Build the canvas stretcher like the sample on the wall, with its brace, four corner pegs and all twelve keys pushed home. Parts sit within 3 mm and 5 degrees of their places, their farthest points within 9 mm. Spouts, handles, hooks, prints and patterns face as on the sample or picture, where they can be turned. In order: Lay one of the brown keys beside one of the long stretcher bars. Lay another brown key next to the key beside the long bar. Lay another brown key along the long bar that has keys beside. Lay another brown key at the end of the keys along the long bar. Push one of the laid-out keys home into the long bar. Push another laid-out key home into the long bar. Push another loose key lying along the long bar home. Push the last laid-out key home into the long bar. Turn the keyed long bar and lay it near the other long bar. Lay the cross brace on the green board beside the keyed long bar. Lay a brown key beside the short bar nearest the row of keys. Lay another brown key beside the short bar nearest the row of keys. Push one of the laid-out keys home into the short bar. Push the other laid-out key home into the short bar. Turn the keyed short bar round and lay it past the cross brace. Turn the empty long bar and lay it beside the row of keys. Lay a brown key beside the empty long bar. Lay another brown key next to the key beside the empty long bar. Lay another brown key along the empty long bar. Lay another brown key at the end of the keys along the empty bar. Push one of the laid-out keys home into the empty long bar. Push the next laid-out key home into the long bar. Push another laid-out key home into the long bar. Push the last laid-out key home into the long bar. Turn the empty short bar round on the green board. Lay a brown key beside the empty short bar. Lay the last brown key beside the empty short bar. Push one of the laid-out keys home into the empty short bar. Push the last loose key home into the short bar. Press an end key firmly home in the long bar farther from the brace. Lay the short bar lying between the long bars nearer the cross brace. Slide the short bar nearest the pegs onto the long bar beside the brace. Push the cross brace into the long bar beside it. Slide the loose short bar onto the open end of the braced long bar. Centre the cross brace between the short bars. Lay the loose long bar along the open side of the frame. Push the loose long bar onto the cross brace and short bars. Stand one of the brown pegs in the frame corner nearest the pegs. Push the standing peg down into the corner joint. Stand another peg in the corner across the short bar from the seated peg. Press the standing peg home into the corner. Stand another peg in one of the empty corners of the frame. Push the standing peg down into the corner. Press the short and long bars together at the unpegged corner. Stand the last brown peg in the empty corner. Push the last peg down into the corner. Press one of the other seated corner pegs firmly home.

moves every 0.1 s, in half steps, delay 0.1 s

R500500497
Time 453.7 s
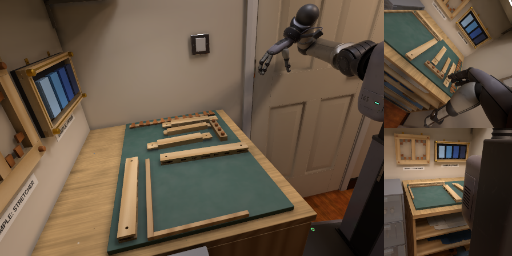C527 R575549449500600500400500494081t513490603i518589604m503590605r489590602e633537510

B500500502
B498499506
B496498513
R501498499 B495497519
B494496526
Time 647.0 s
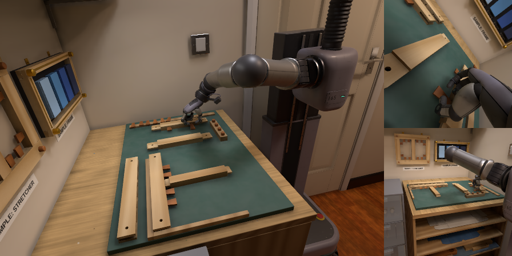C527 R493601453500600500402500481012t514522590i515557592m505537563r492534556e537534394

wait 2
R500502500503500506500
R500506500506502513500
R501510501508504517500
R503512500509504519500
R503516500
R503518500
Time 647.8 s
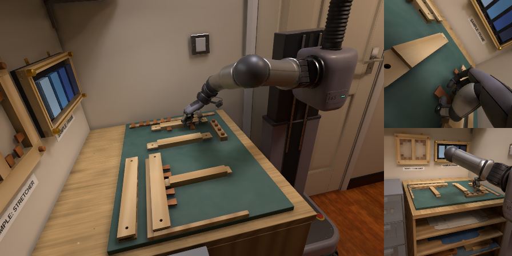C527 R493603453491600504402492483012t514522590i515557592m505537563r492534556e538534393

R501514501
R503508500501500501500
R503502500
Rt500504500i500496500
Rt500505500i500495500
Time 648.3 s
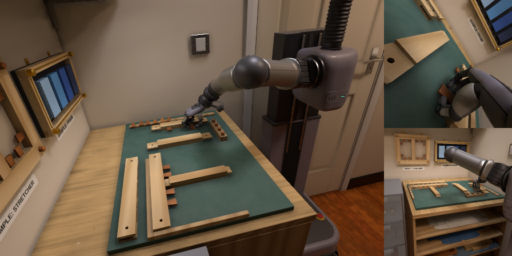C527 R493606454489599506402490483012t514522590i515557592m505537563r492534556e538535393

Ri500495500
Ri501495500
Rt500498499i500498499r500500499
Rt500500499i500497498m500500498r500500498
Ri500498498m500500497r500500497
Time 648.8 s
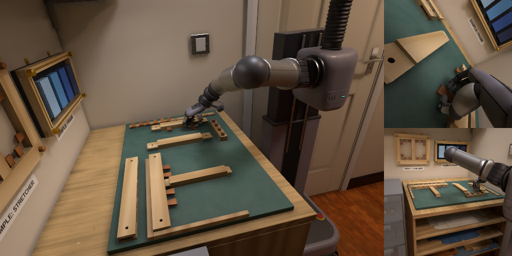C527 R493606454489599506402490483006t514525590i515551592m505537563r492534555e538535393

Rt500503499i500497499
Rm500500497r500500498
Rr500500498
Ri501496499m500500497r500500498
Rr500500498
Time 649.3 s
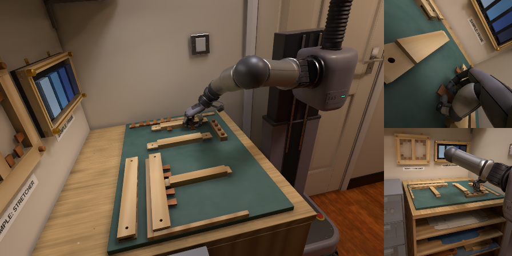C527 R493606454489599506402490483006t514525590i515551592m505537558r492534552e538535393

Rm500500498r500501498
R501498501496500498500
R501496501489500494500
R501492501481498491500
R500490503474496486500
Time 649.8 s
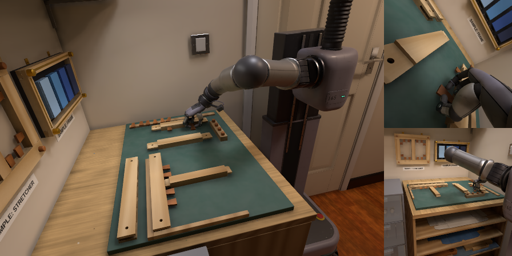C527 R493606454490599504402491483006t514525590i515551592m505537556r492535550e537535394

R501492504475496487500
R500494506482498492500
R501494507490500495500
R501496504i500497498
Rm500500501r500500501
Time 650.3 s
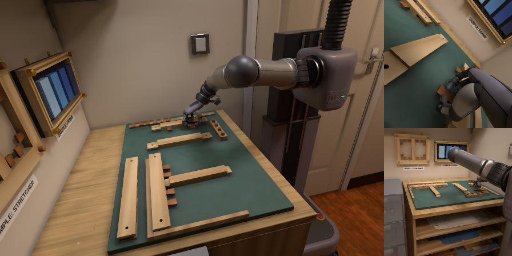C527 R493604454498599489402496482006t514525590i515551592m505537556r492535550e532535400

hold
hold
Rt500501499i500499499
Rt499500500i500500501m500500499r500500499
Rt500498500i500502500
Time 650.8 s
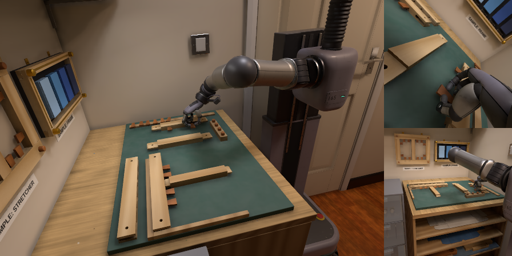C527 R493604454498599489402496483006t514525590i515551592m505537557r492535550e532536400

Rt500497500i500503500
Rt500494500i499508499m500500502r500499502
Rt500496500m500500504r500499504
Rm500500505r500499504
Rm500500504r500500503
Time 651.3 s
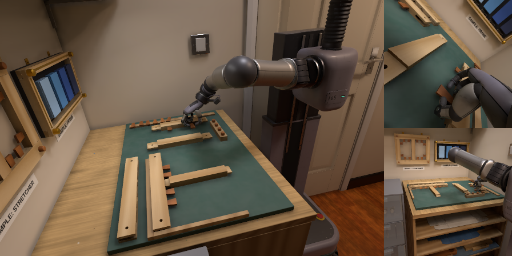C527 R493604454498599489402496483015t514520590i514558591m505536559r492534552e532536400

R501494499r500500502
R501486499
R501474499m500500501r500500501
R503466500
R503460500
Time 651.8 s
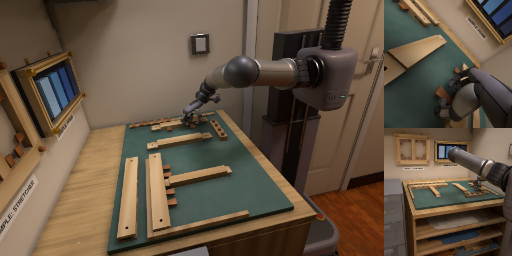C527 R493602454498599489402496483016t514520590i514559591m505536562r492534555e533535399

R503460500
R501468499
hold
hold
hold
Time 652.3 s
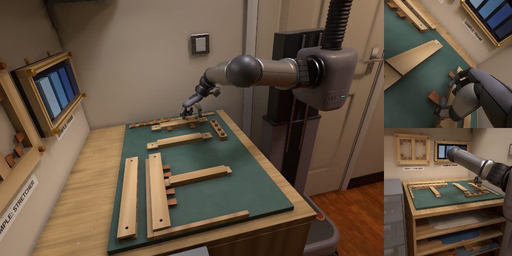C527 R493596454498599489402496483016t514520590i514559591m505536562r492534555e534535398

hold
hold
R503498500t500496504i499507503m500501504r500500501
Rt500483511i499523506m499510520r500499511
Rt500467509i502540502m498539534r498520535
Rt499457497i504539496m498566525r497553539
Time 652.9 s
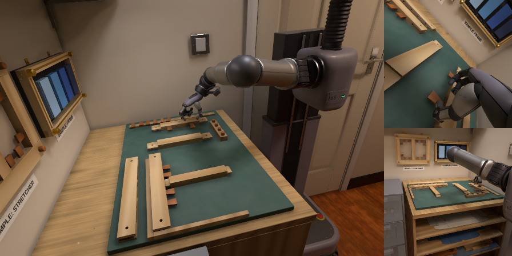C527 R493596454498599489402496483036t514509598i513575597m504541576r492533563e534535398

Rt497466488i503525493m499563506r497575518
Rt499481488i503513494r500558497
Rm500515494r501529490
Rr501509494
R501498499500502500500t500502502i500496503m500497503r500497503
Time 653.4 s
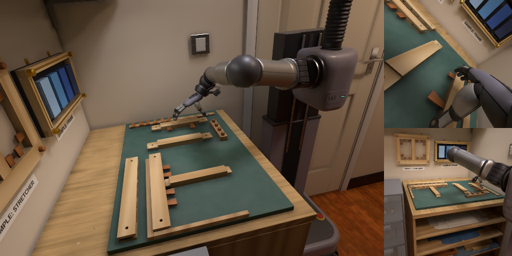C527 R493596454498599489402496483081t513469589i518610590m503610591r489609589e534535398

R501498501500516500500t500509508i500488509m500488509r500489509
R501498504501534499500t500511509i500488509m500488509
R501496507504558499500t500510507i500488508m500488508r500489508
R502496509506576497500i500495503m500495503r500494503
R504496510507590496500t500504502i500495503m500495503r500496502
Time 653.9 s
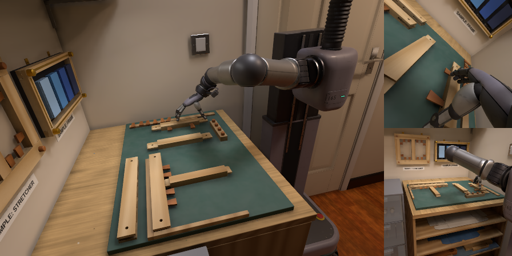C527 R492596455497599490400497504081t513480599i518596600m503597602r489597599e537534395

R502496511506596495500t500505502r500498501
R502496511506598495500t500499500m500498501
R499494511507598496500t500495497
R498494510509596498500t500501500e538498474
R497494508509592498500t500504502e522526477
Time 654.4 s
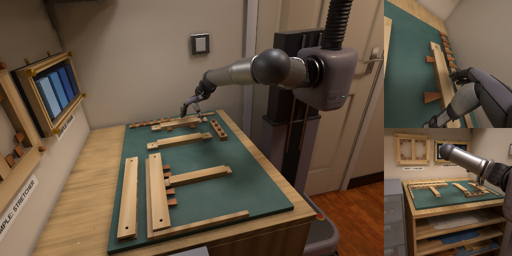C527 R493596458498600496424501565081t513481599i518593602m503593603r489594600e549530385

R497496508507590499500e508562476
R498498507507586499500t501502501e495582483
R501506510507570499500t500501500
R504516513507548499500
R504518513503526500500
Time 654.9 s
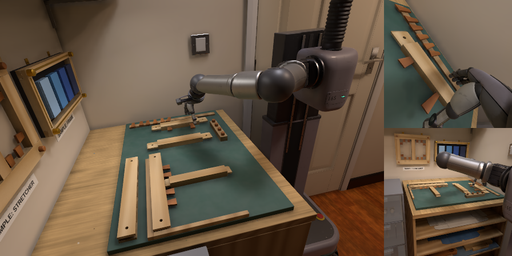C527 R492596459499600502471498596081t513486601i518593602m503593603r489594600e551541381

hold
R503504503500504500500
hold
hold
hold
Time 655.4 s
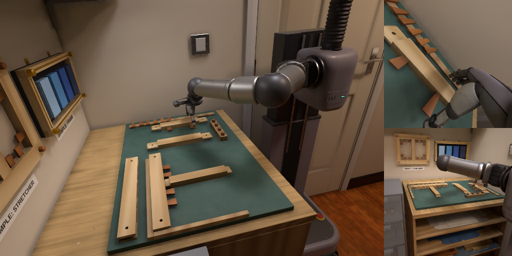C527 R492598460500600503478497598081t513486601i518593602m503593603r490594600e549544382

R500508503
R500518503
R500524503
R501524501t500502502i500496502m500496502r500496502
R501520501t500511503i500489503m500488502r500488502
Rt500512503i500489503r500488502
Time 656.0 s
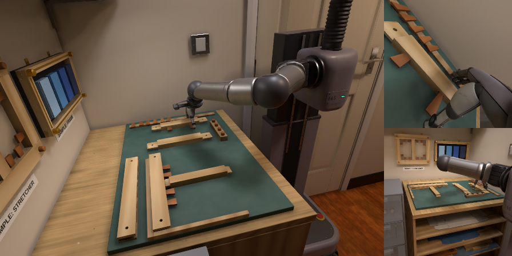C527 R492602461500600503478497598081t513486601i518592603m503593604r490593601e549545382

R501506501t500511501i500492501m500489500r500489500
Rt500495498i500498500m500501500
R501500504t500499500i500495501m500500501r500497500
R500498508t500511502i500489501m500496500r500497500
R499498511t500526503i500484501m500491500
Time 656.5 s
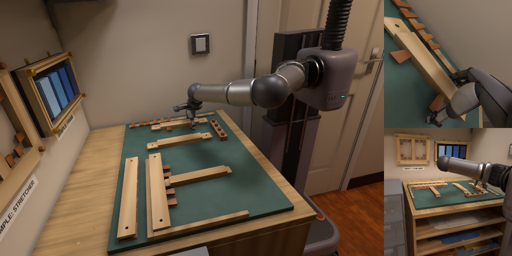C527 R492603461500600503478497598075t513493603i517579606m503582606r490578602e548545383

R498498513t501525502i500486500
Rt501525500i500481498m500489499r500496500
Ri499480498r500493500
hold
Rt502525498r500496500
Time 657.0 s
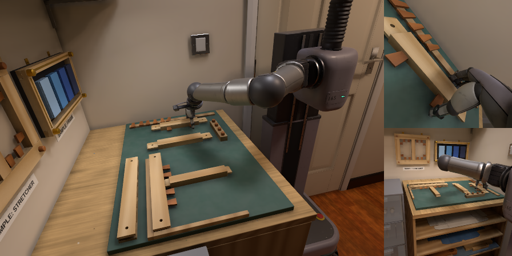C527 R491603463500600503478497598058t513502606i518573606m503573605r490573602e546545384

hold
Rr500497500
Rt501526499i500482498
hold
hold
Rm500495500
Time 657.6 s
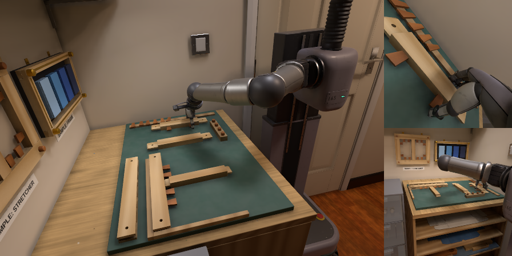C527 R491603463500600503478497598058t513502606i518572606m503573605r489573602e546545384

Rt500526499
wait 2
Rt500519500i499487499m500496500
R503498497t500507501i500496500m500499500r500499500
Rt500499500i500501500m500501500r500501500
R503498497t500498500i500502500m500502500r500502500
Rt500498500i500503500m500504500r500504500
Rt500497500i500504500m500505500r500505500
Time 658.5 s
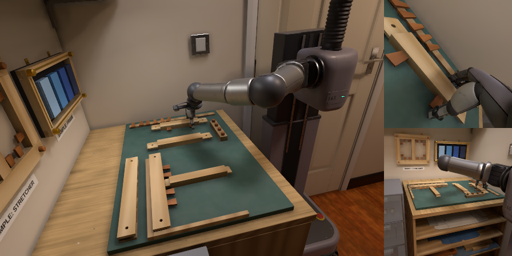C527 R491603463500600503478497598063t513499606i518575606m503575606r489574602e547545383

Rt500494499i500509500m500510500r500510500
Rm500508500
Rt500498500
hold
hold
R501482499
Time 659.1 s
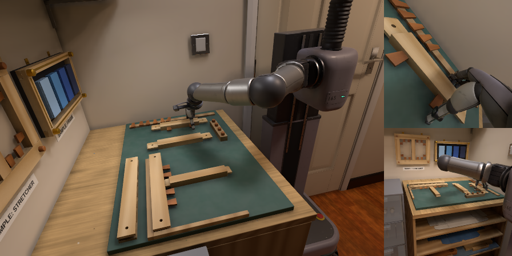C527 R491603463500600503478497598078t513494605i518584606m503585606r489584602e547545383

R501466499
R503456500
R503456500
R503468500
hold
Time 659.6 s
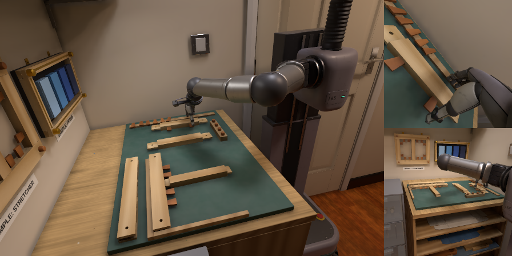C527 R491598462499600503478497598078t513494605i518584606m503585606r489584602e548543383

hold
hold
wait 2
Rt500499500i500501500m501500500r500499500
Rt500498500i501503500m501501500r500485499
Rt500497499i502504499m502503500r501460487
